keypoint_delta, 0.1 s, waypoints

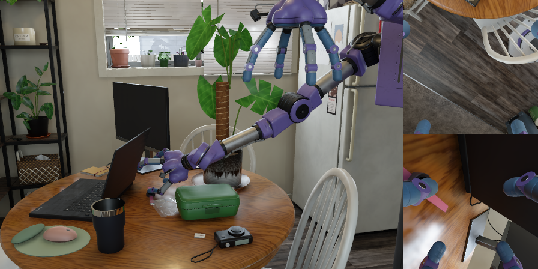R -199 465 1346, -76 42 49, 8 -70 71, 120, tips 0 -70 179, 69 0 179, 0 69 179, -69 0 179. L 216 47 842, -1 100 0, -9 0 100, 195, tips 0 110 179, 110 0 179, 0 -110 179, -110 0 179. Camera 1299, 0 22 98, 100 1 0

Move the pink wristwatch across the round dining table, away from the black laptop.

R508502513504504524509479510t500496500i500500500m500500500r500500500 L500500500
